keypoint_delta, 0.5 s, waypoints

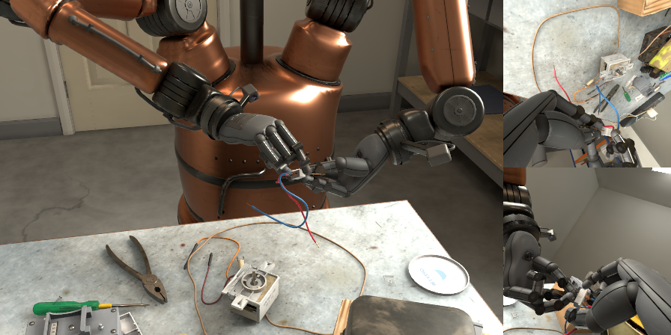R 59 364 599, 62 71 -32, 36 -63 -69, 21, tips 13 16 104, 13 63 105, 6 37 63, -8 34 55. L 75 371 603, -94 -21 -25, 24 -97 -10, 0, tips 12 -35 104, 21 -42 106, 5 -41 104, -8 -36 48. Camera 519, 0 51 86, 100 0 0

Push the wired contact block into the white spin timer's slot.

R500500498503495494497505506t500506500i500493500m500500500r500500501 L500500500501500499501500499t501493498i499503499m500502499r500500500
